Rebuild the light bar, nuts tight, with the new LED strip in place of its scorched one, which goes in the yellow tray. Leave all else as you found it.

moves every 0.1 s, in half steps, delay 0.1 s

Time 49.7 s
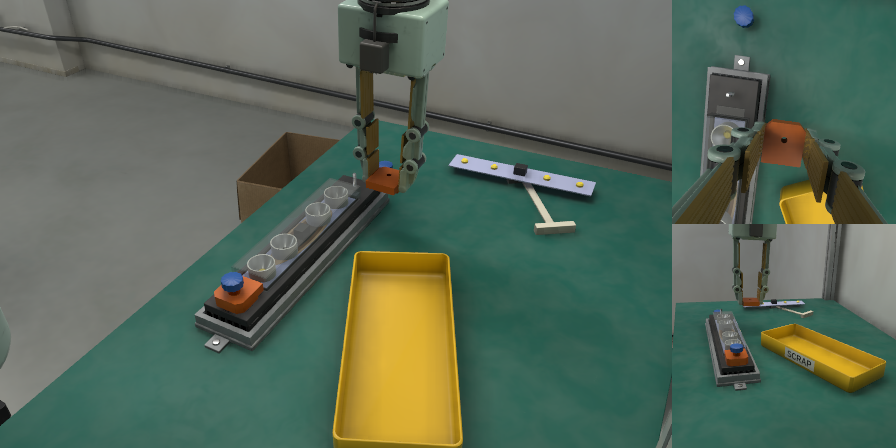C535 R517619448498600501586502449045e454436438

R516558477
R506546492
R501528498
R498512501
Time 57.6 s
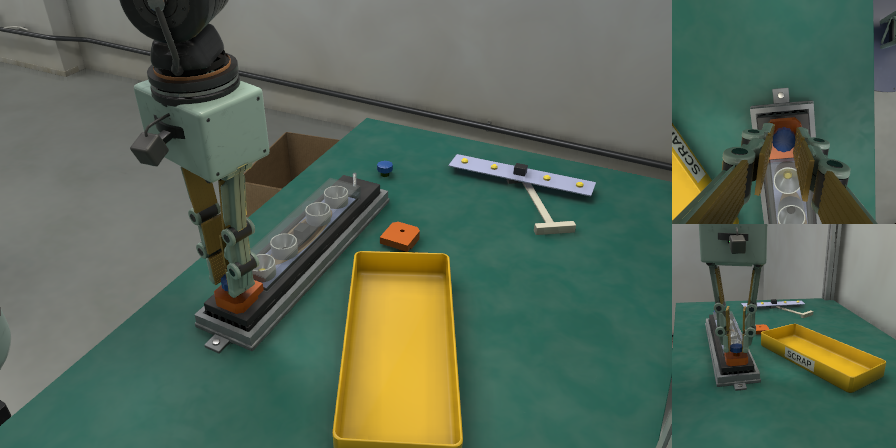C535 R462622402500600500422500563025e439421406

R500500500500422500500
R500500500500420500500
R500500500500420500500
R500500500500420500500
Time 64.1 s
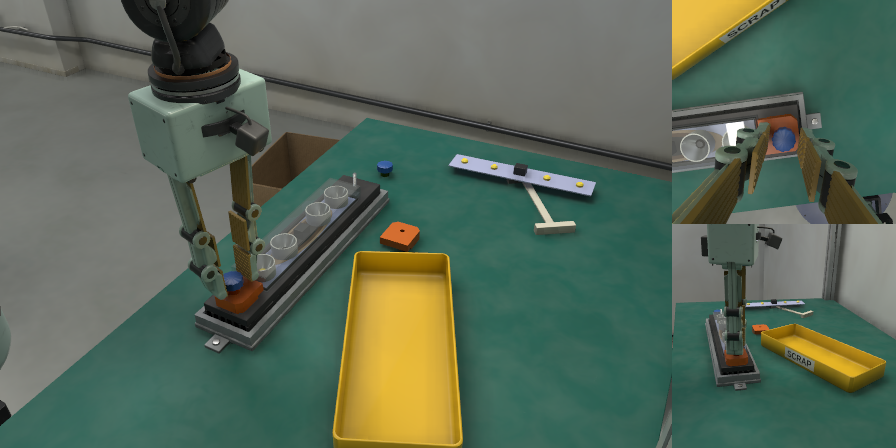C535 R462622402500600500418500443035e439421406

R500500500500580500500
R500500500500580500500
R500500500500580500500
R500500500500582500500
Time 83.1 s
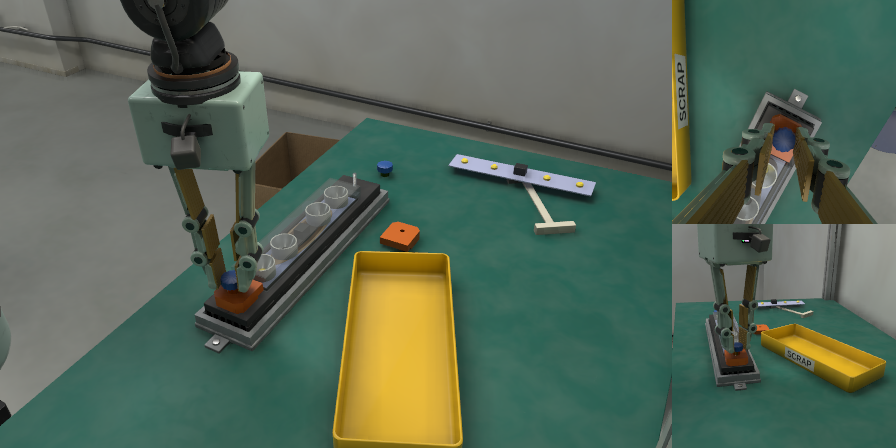C535 R463621402500600500400500504025e438421406

R500500500500418500500
R500500500500420500500
R500500500500420500500
R500498500500420500500
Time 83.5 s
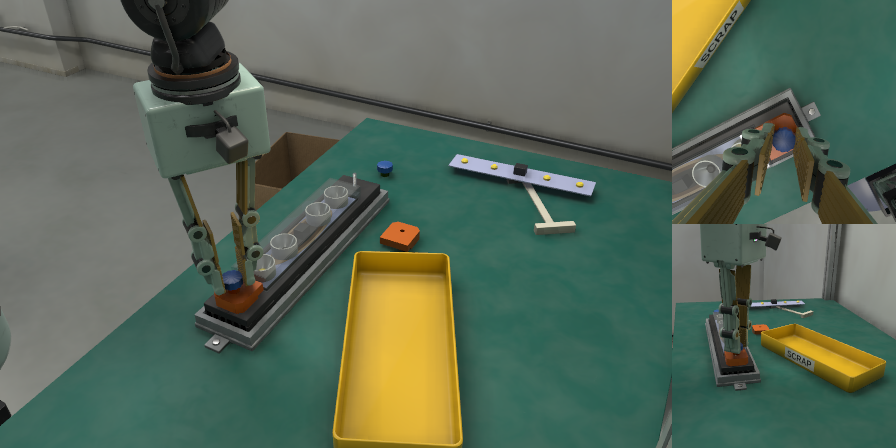C535 R463621402500600500416500445025e438421406

R500498500500420500500
R500500500500420500500
R500500500500420500500
R500500500500420500500
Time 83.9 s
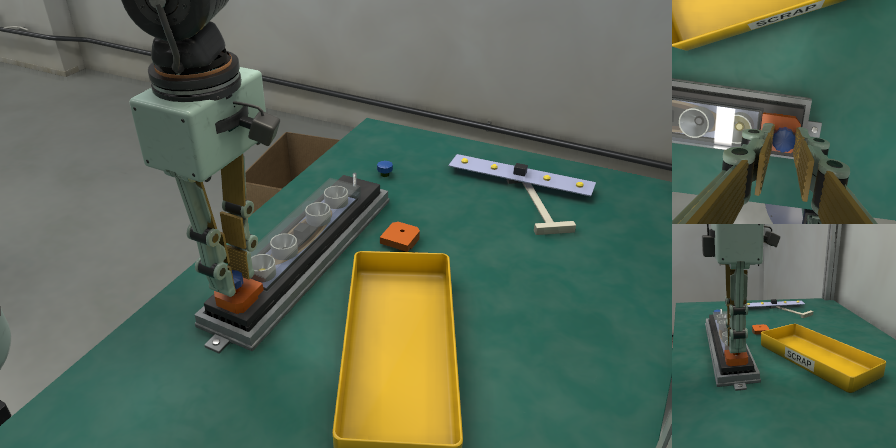C535 R463621402500600500463500407025e438421406

R500500500500418500500
R500500500500418500500
R500500500500420500500
R500498500500420500500
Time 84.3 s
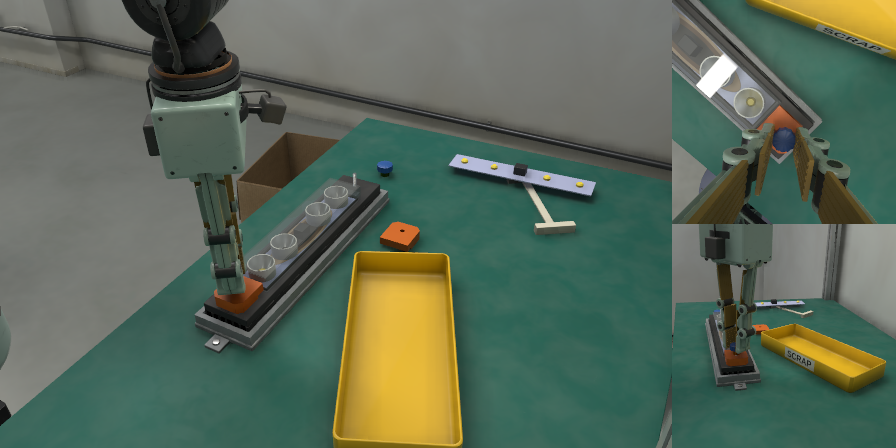C535 R463621402500600500517500401025e438421406

R500498500500420500500
R500500500500420500500
R500500500500420500500
R500500500500420500500
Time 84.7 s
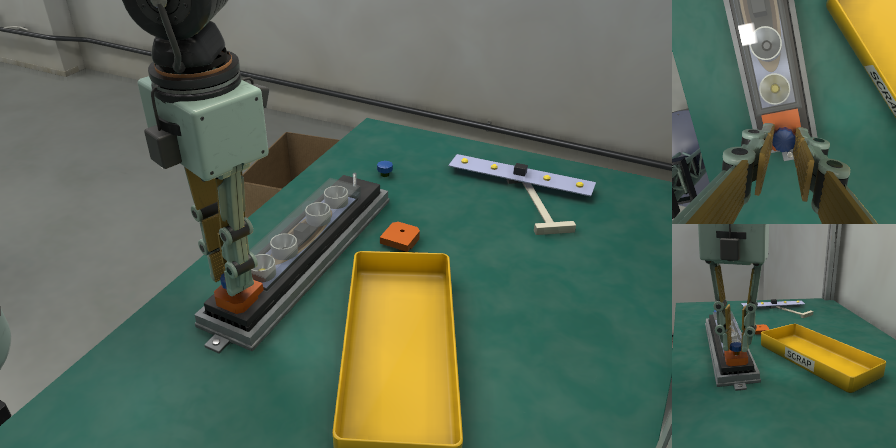C535 R463621402500600500576500435025e438421406

R500500500500418500500
R500500500500418500500
R500500500500420500500
R500498500500420500500
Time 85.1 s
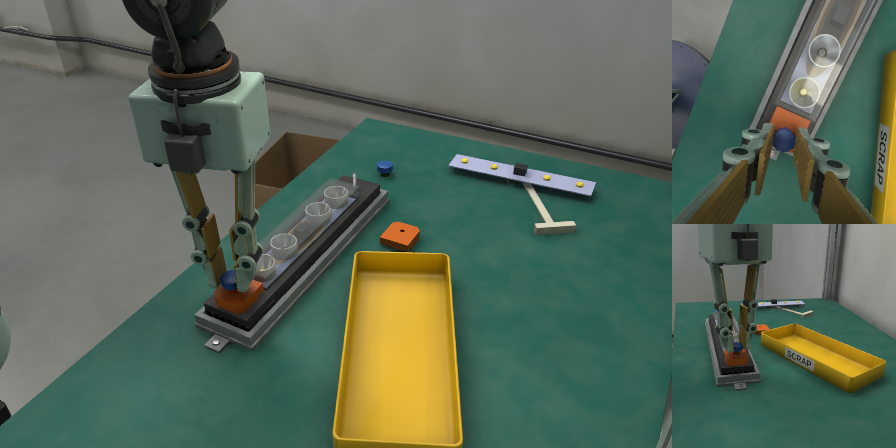C535 R463621402500600500600500491025e438421406

R500498500500420500500
R500500500500420500500
R500500500500420500500
R500500500500420500500
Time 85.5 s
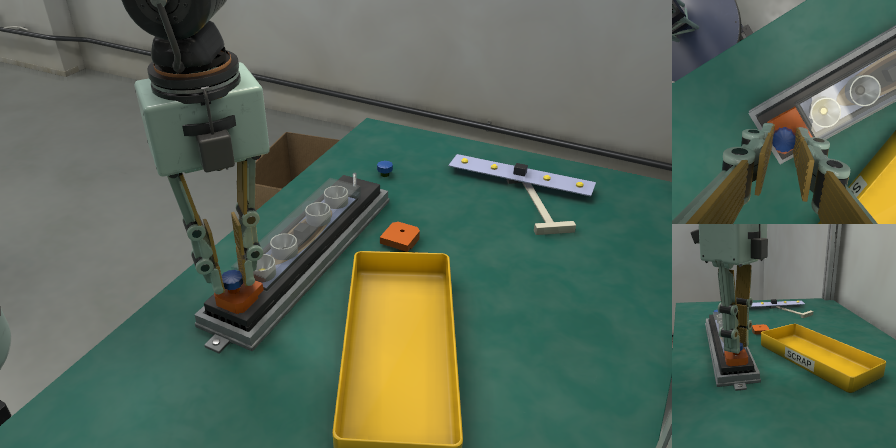C535 R463621402500600500586500550025e438421406

R500500500500420500500
R500500500500422500500
R500500500500446500500
hold
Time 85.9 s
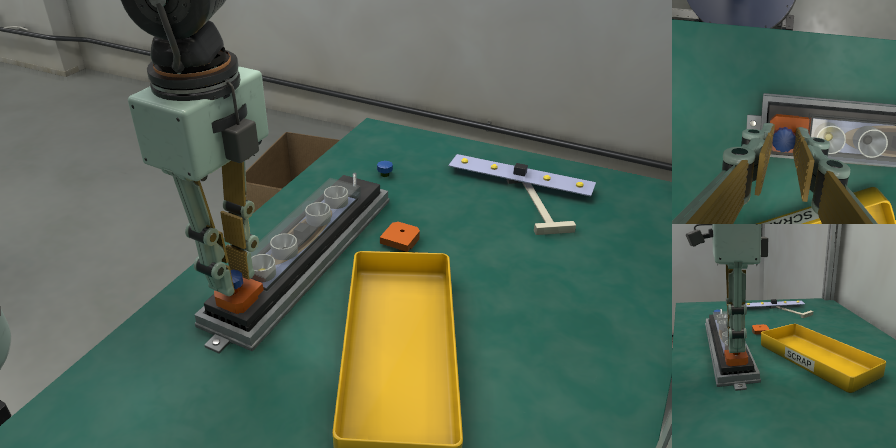C535 R462621402500600500544500590025e438421406

hold
R500500500500500500500
hold
R500500500500500500510
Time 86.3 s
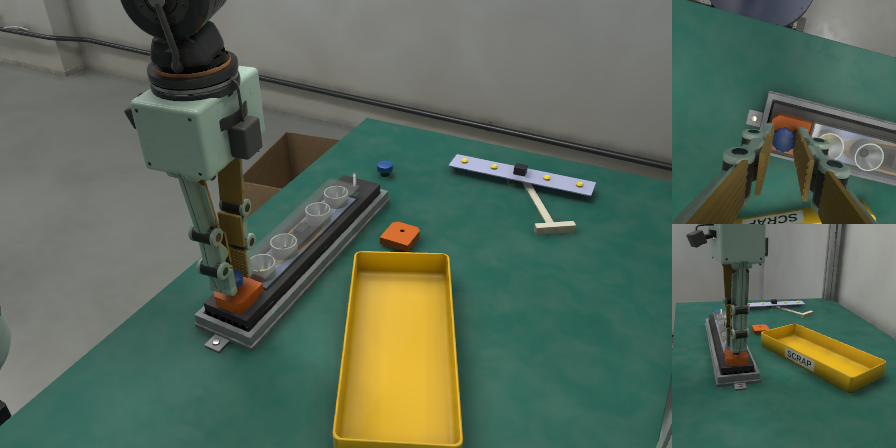C535 R462621402500600500541500591025e438421406

hold
hold
hold
R500500500500502500500
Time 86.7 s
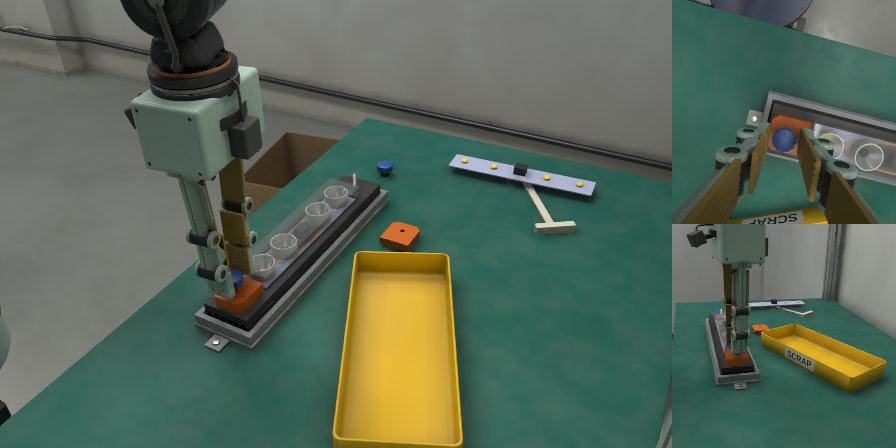C535 R463621402500600500541500591035e438421406

R500500500500528500500
R500500500500560500500
R500500500500576500500
R500500500500580500500
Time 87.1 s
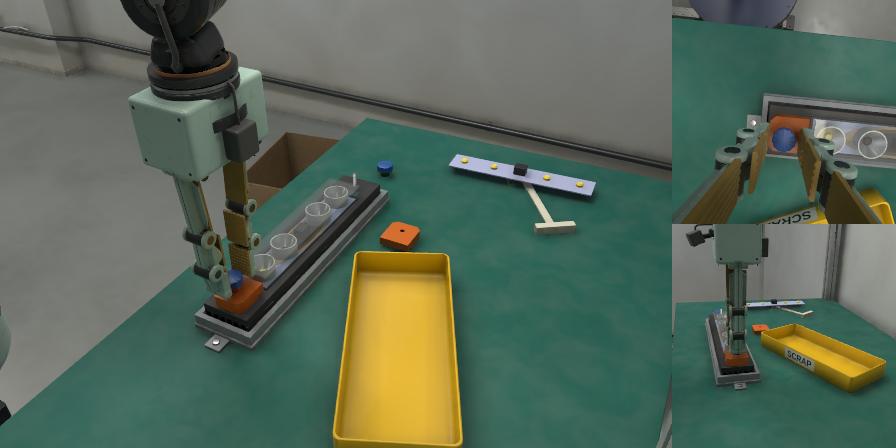C535 R462621402500600500566500575035e438421406

R500500500500580500500
R500500500500580500500
R500500500500580500500
R500500500500580500500
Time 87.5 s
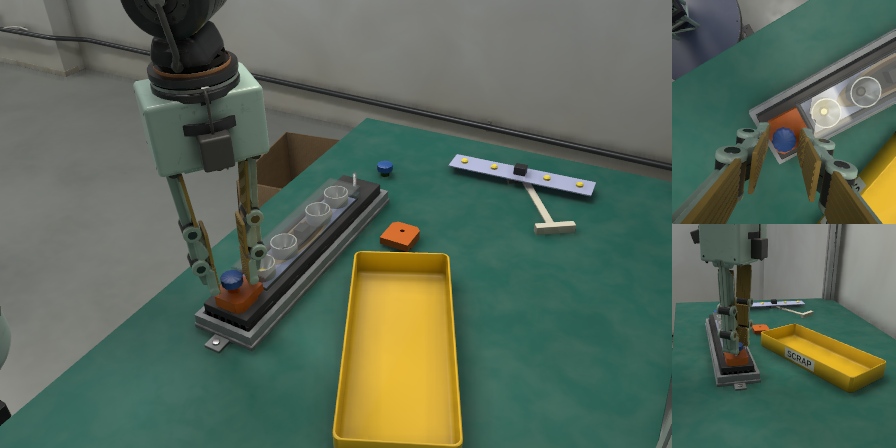C535 R462621402500600500597500524035e438421406

R500500500500580500500
R500500500500580500500
R500500500500580500500
R500500500500580500500
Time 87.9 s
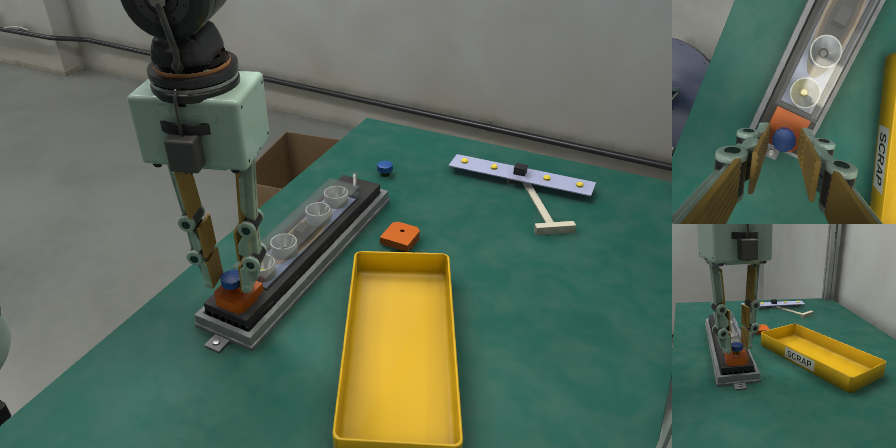C535 R462621402500600500593500463035e438421406

R500500500500580500500
R500498500500578500500
R500498500500578500500
R500500500500580500500
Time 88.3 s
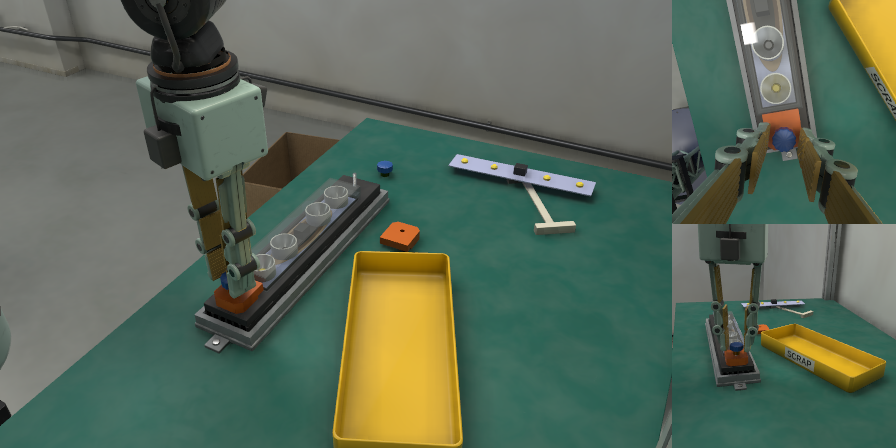C535 R462621402500600500555500416035e438421406

R500502500500580500500
R500500500500580500500
R500500500500580500500
R500500500502580499500
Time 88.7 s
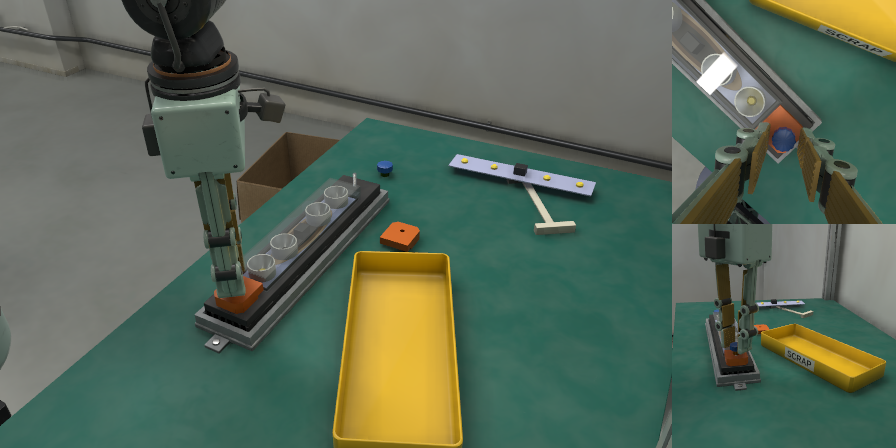C535 R462621402500600500496500400035e438421406

R500500500502580499500
R500500500500580500500
R500500500500580500500
R502500499500580500500
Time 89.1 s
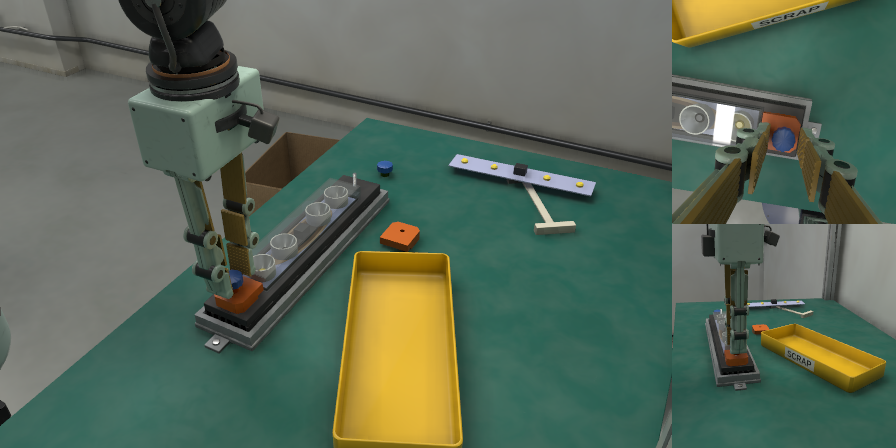C535 R463621402500600500440500420035e438421406

R500500500500580500500
R500500500500580500500
R500500500500580500500
R500500500500580500500
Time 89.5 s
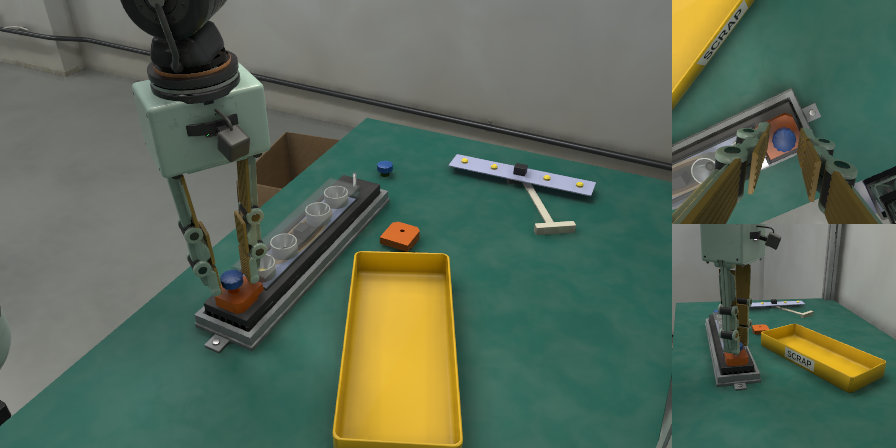C535 R463621402500600500405500470035e438421406

R500500500500580500500
R500500500500580500500
R500500500500580500500
R500500500500578500500
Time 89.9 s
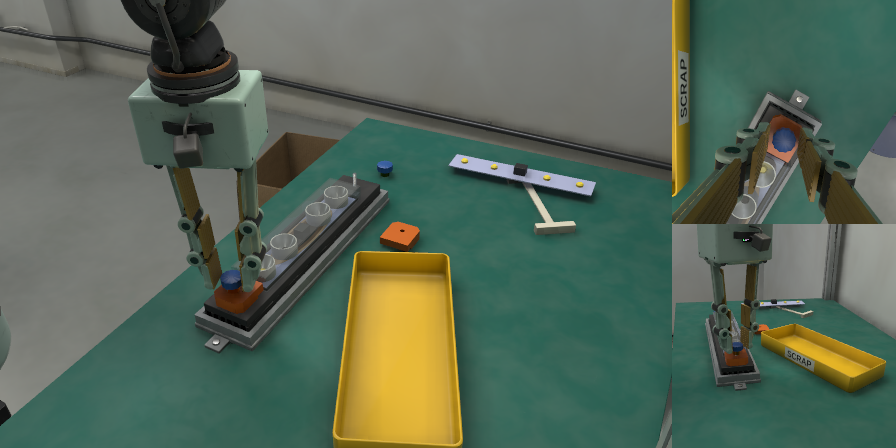C535 R463621402500600500405500531035e438421406

R500500500500564500500
R500500500500532500500
hold
R500500500500500500500
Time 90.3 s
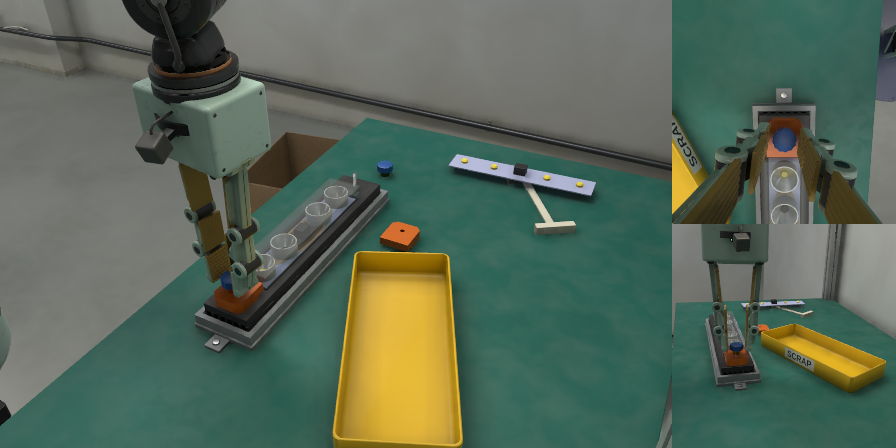C535 R463621402500600500422500563035e438421406

R500500500500500500486
hold
hold
hold
hold
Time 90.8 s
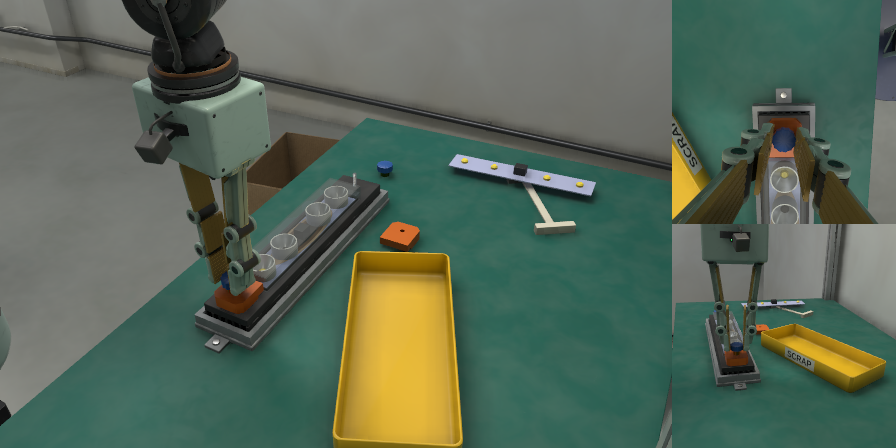C535 R463621402500600500422500563026e438421406

R500500500500500500494
R500500500500484500500
R500500500500452500500
R500500500500428500500
R500500500500420500500
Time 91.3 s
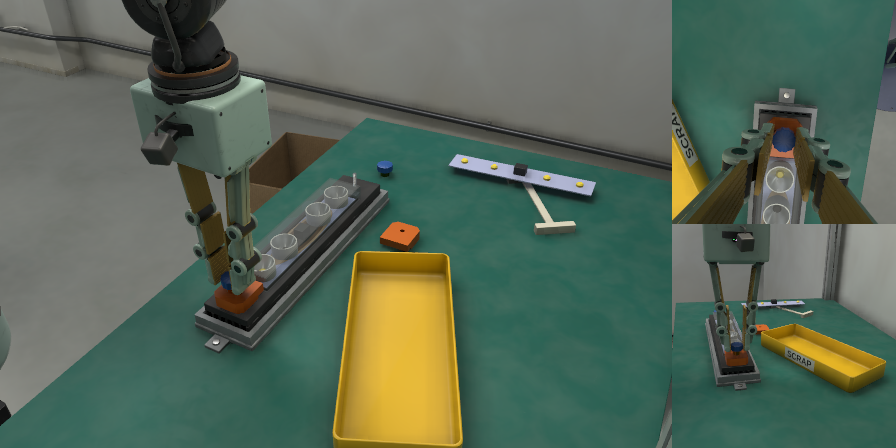C535 R463621402500600500413500549026e438421406

R500500500500420500500
R500500500500420500500
R500500500500420500500
R500500500500420500500
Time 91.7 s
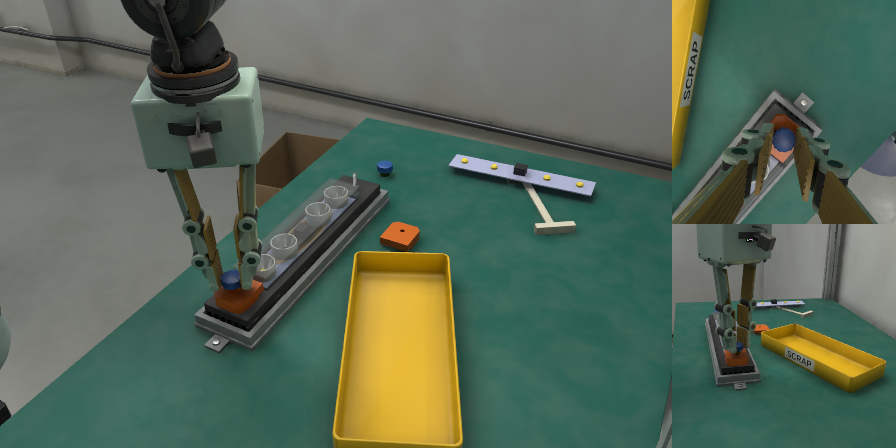C535 R463621402500600500402500482026e438421406

R500500500500420500500
R500500500500420500500
R500500500500420500500
R500500500500420500500
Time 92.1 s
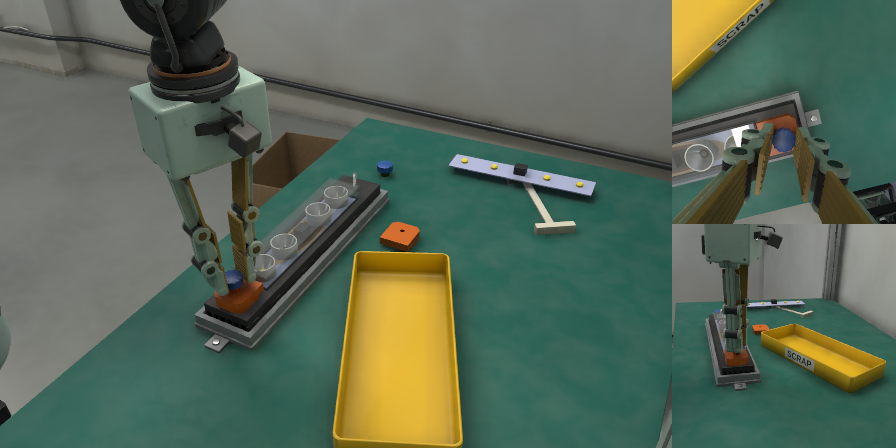C535 R463621402500600500424500435026e438421406

R500500500500420500500
R500500500500420500500
R500500500500422500500
R500500500500420500500
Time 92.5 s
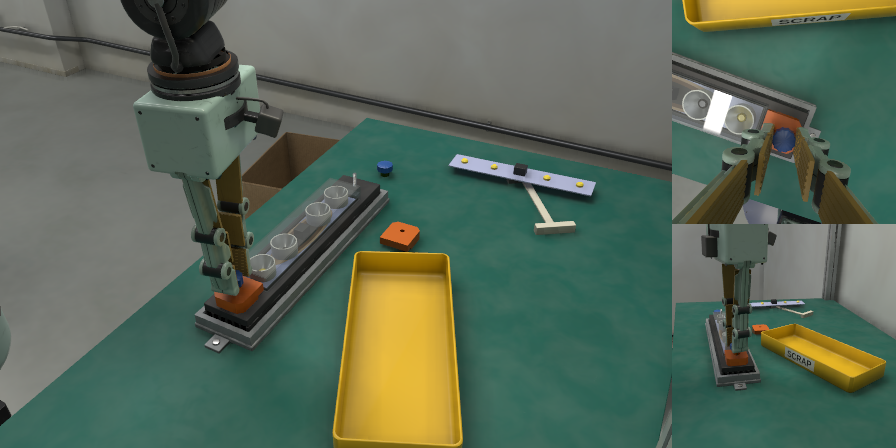C535 R463621402500600500483500401026e438421406

R500500500500420500500
R500500500500420500500
R500500500500420500500
R500500500500420500500
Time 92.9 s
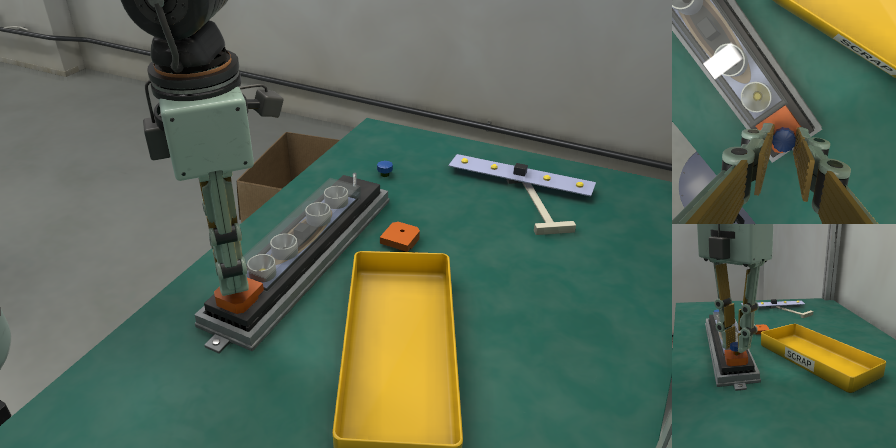C535 R463621402500600500543500410026e438421406

R500500500500420500500
R500500500500420500500
R500500500500420500500
R500500500500420500500
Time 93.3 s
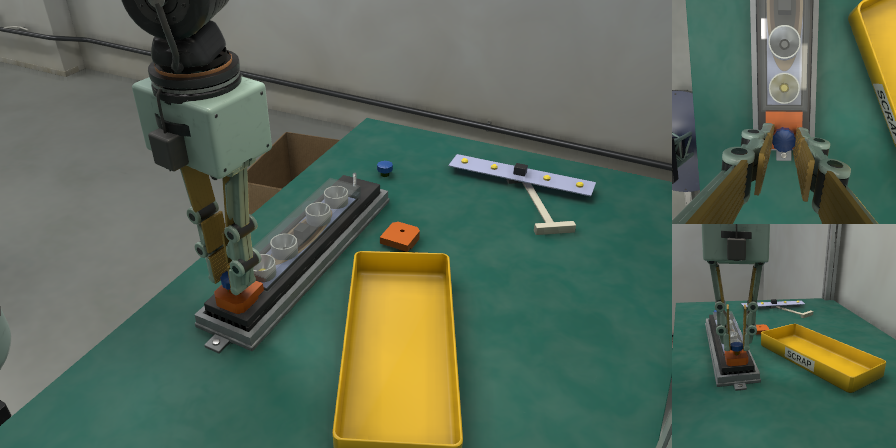C535 R463621402500600500587500451026e438421406

R500500500500420500500
R500500500500420500500
R500500500500420500500
R500500500500420500500
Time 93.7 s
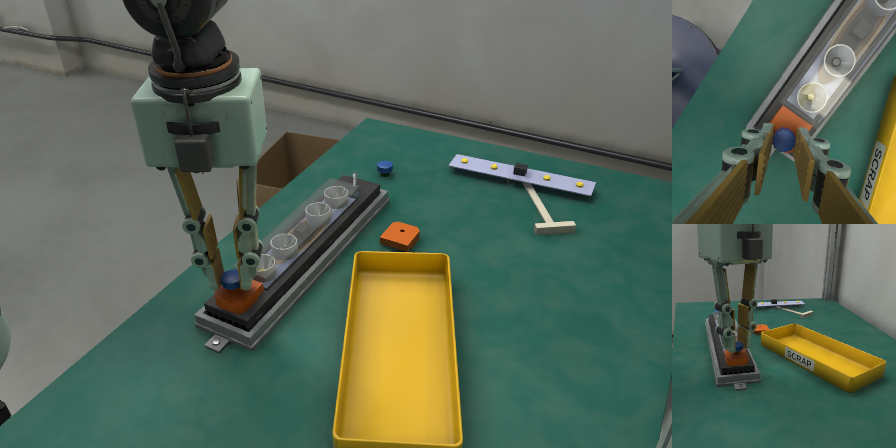C535 R463621402500600500599500511026e438421406

R500500500500420500500
R500500500500420500500
R500500500500420500500
R500500500500420500500
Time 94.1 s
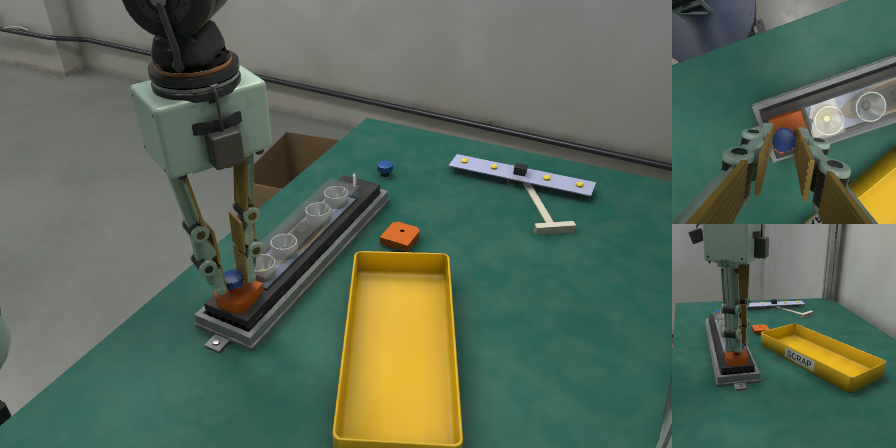C535 R463621402500600500575500566026e438421406

R500498500500426500500
R500496500500454500500
R500494500
hold
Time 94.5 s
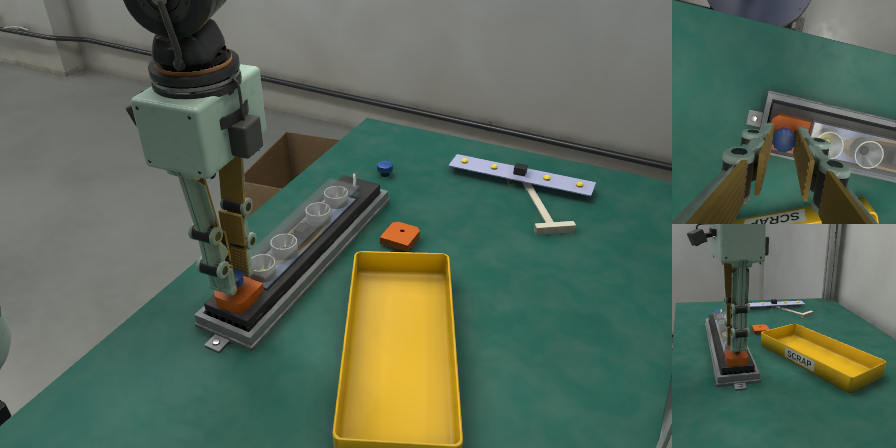C535 R463620402500600500540500592026e437420406

hold
hold
R500496500
R502488499500502500500
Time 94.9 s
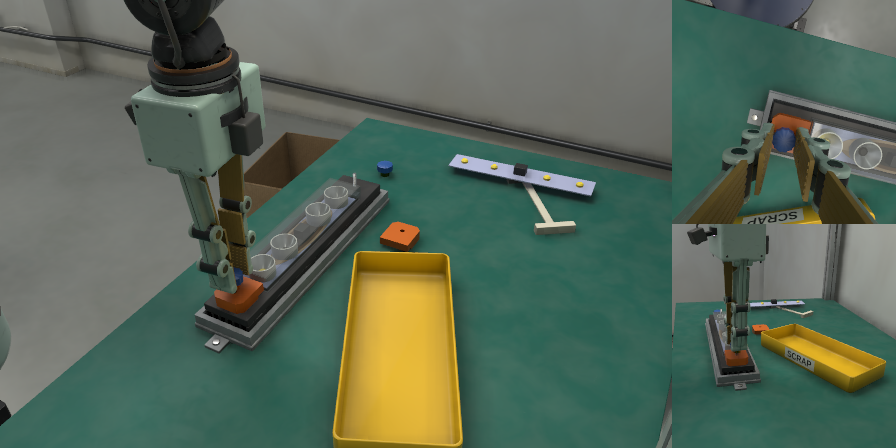C535 R463620402500600500541500591026e437420406

R514476490500512500500
R529468478500526500500
R548474462501548502500
R564490453500566500500
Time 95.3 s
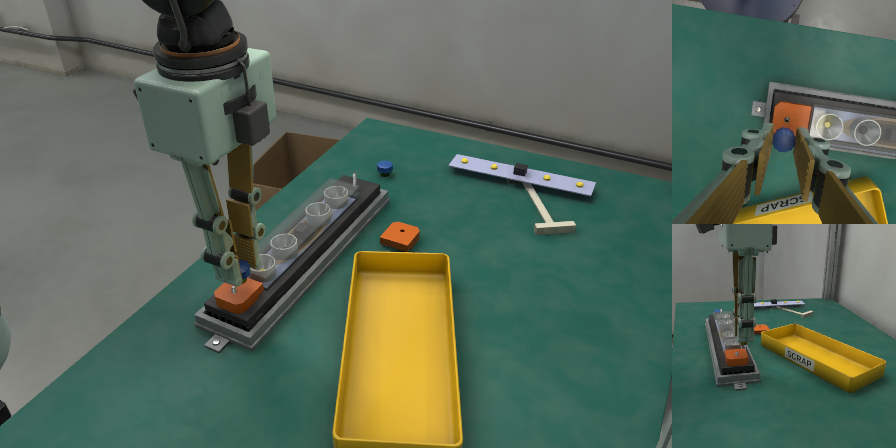C535 R469614397500600500559500581026e433417404

R568512452500576500500
R561530456499576498500
R543550468497566497500
R526562481497554497500
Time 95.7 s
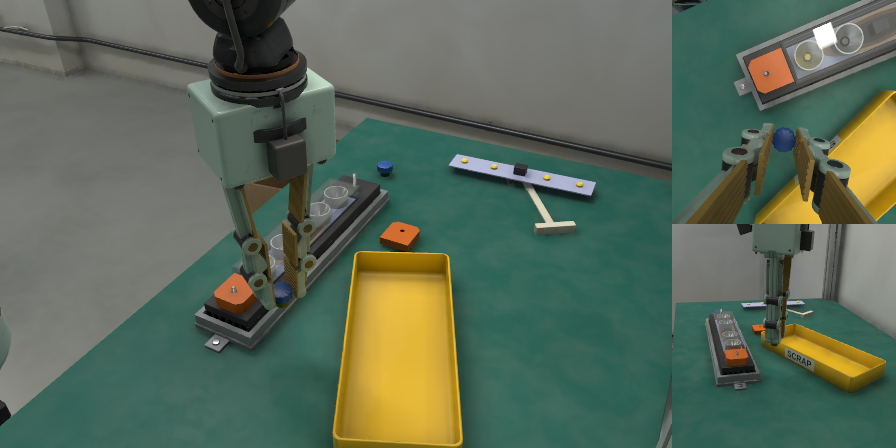C535 R481620388498600502592501538026e441425397

R512552491497534497500
R503532497499514496500
R499514502
hold
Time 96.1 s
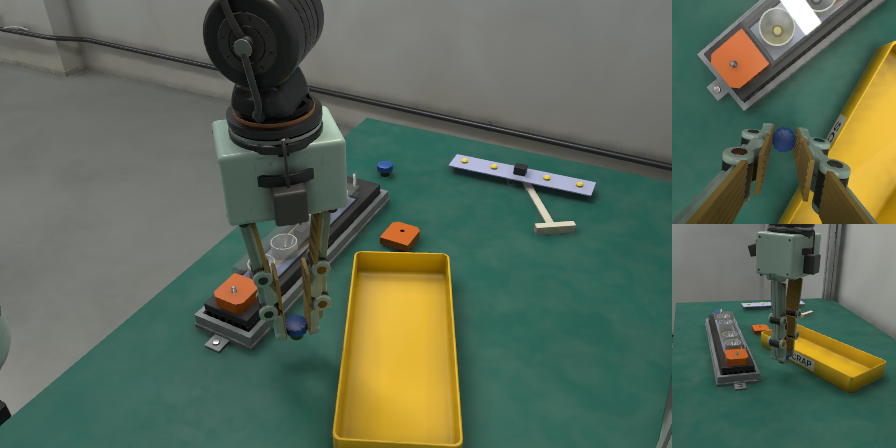C535 R483628387500600501597500523026e447431395

hold
hold
R500510500
R500522500
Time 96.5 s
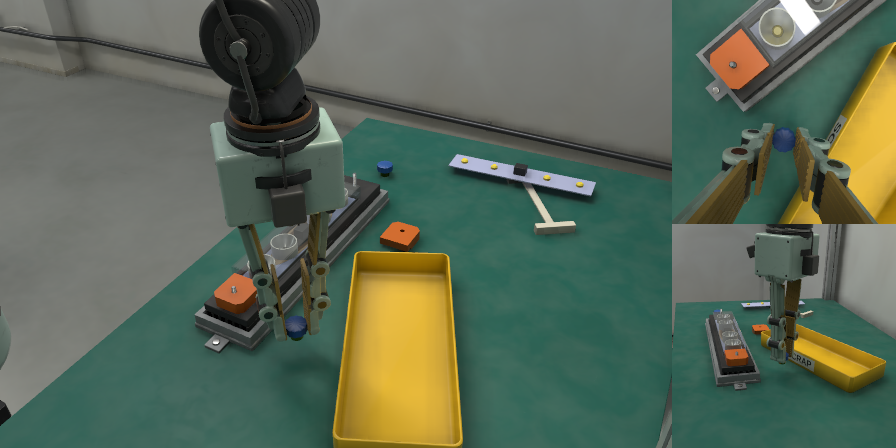C535 R483628387500600501597500523026e448431395

R500530500
R500528500
R500522500
R500516500500500500516
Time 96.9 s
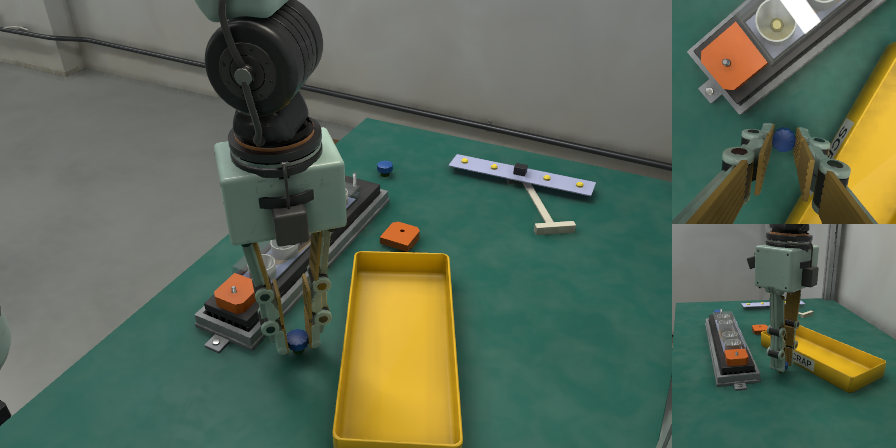C535 R483634387500600501597500523026e451435394

hold
hold
R500500500
hold
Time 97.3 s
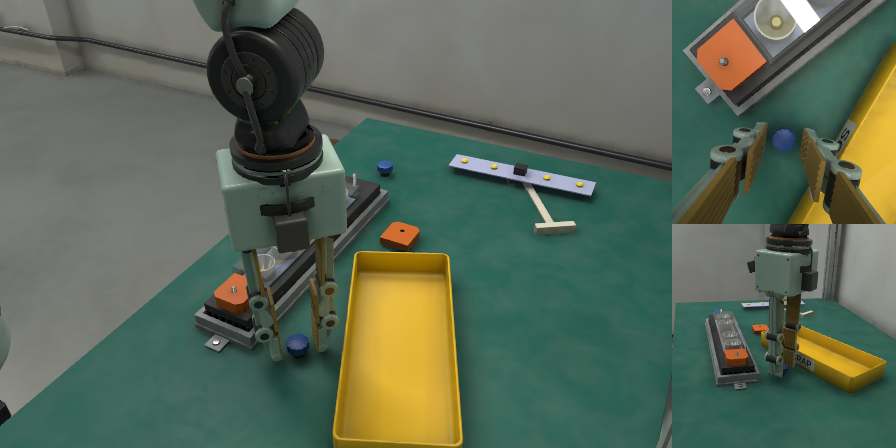C535 R483635387500600501597500523042e453437394

hold
hold
R500486500
R498466501500504500519
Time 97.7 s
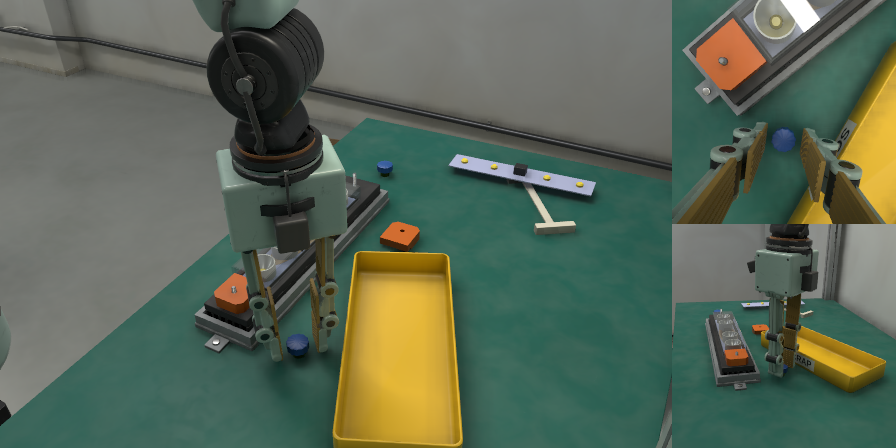C535 R483634387500600501597500523042e452436394

R491438505498522501500
R483420513498542501500
R464430528500558500500
R447450541500566500500
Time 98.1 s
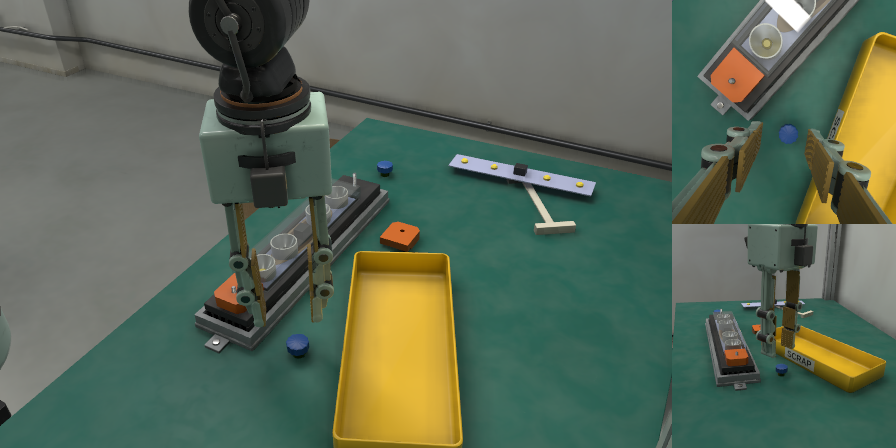C535 R479620391501600500600499495061e440424399

R437476548501568502500
R431492552501564502500
R445506542501546504500
R462510529501522504500
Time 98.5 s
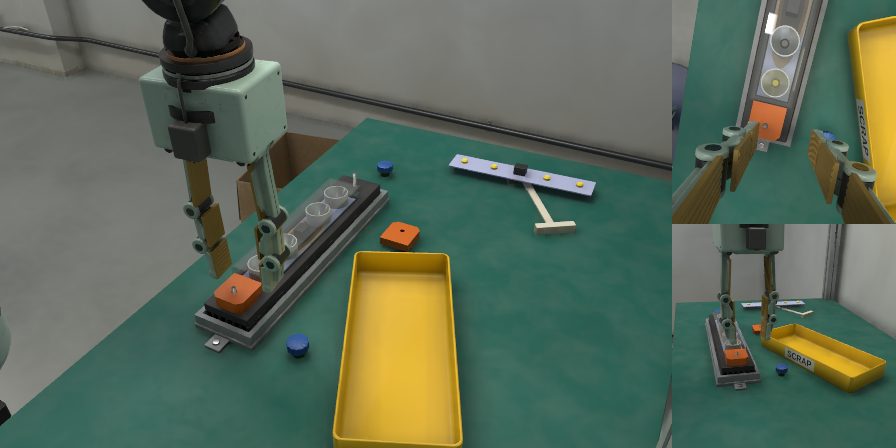C535 R465617401501600499588499452061e435418406

R481508514
hold
R500502500502500501500
hold
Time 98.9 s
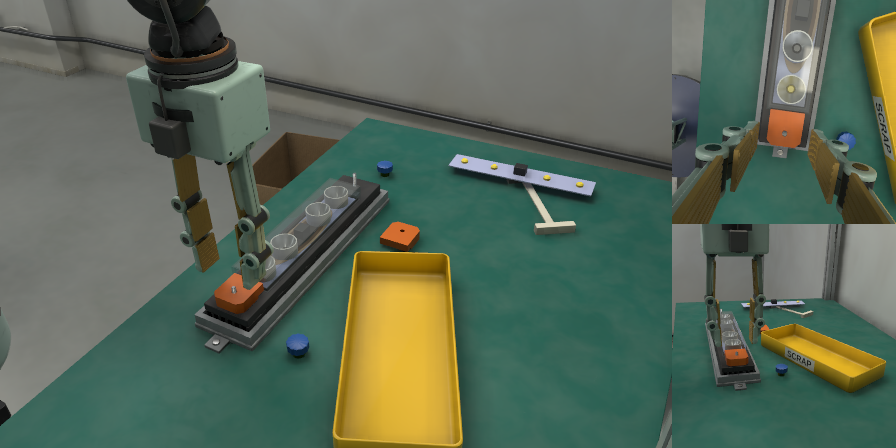C535 R463618403500600500586500449061e435418407

hold
R502522501
R502544501
R502550499
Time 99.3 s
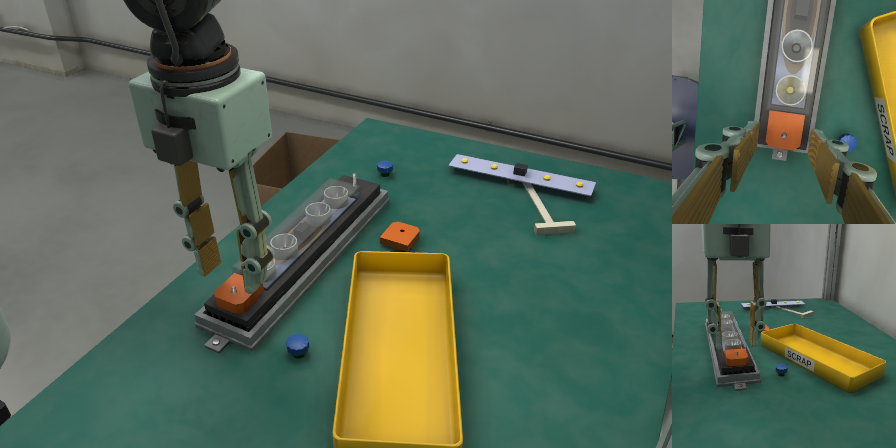C535 R463623403500600500586500449061e440422406

R500536500
R500520500
hold
hold
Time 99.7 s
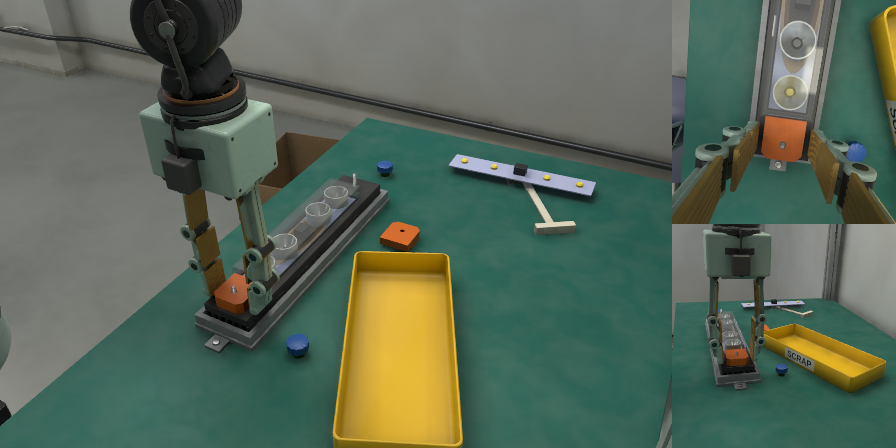C535 R463628403500600500586500449061e445427405

R500498500500500500480
R500500500
hold
hold
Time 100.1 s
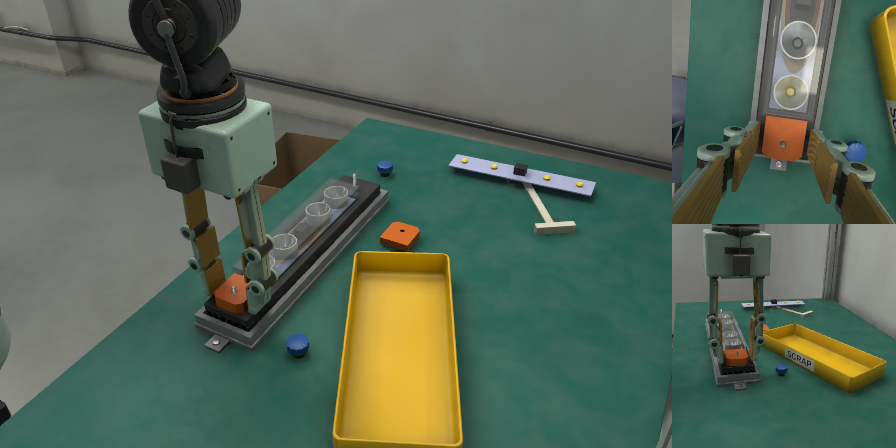C535 R463628403500600500586500449047e445427405

hold
hold
hold
R500500500500500500494
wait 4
R500492500
R500482500
R498466501
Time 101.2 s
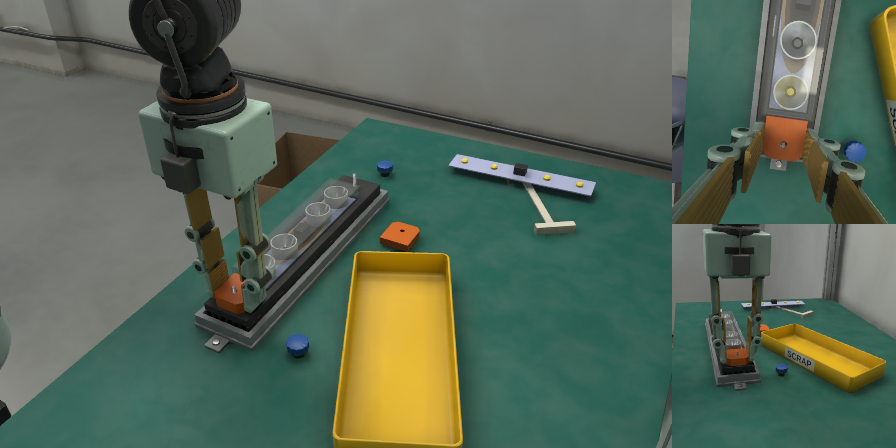C535 R463627403500600500586500449045e443425406

R501456496
R506450469
R514456438
R516474415
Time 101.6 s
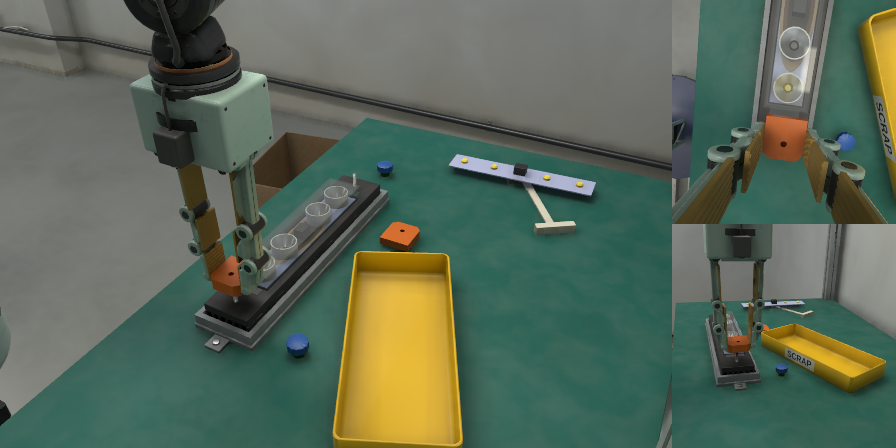C535 R464617398500600500586500449045e433418402

R520496405
R519522410
R516542421
R510556445
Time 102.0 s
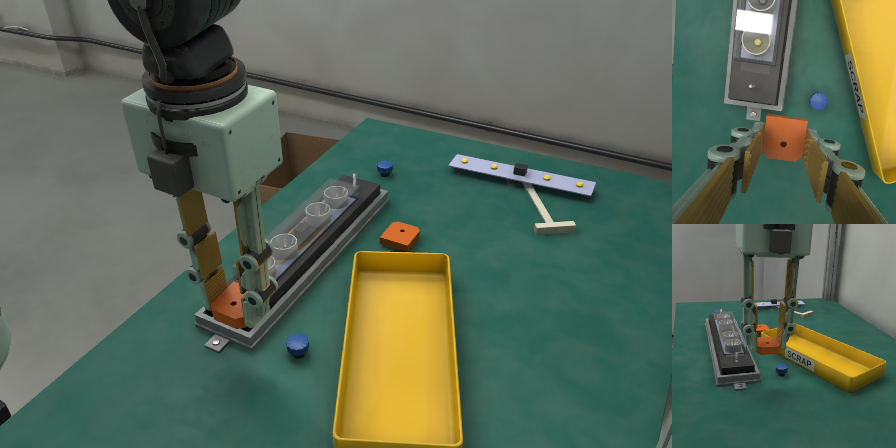C535 R468618379499600502586502449045e435422387

R504560470
R501546489
R501530498
R500512500
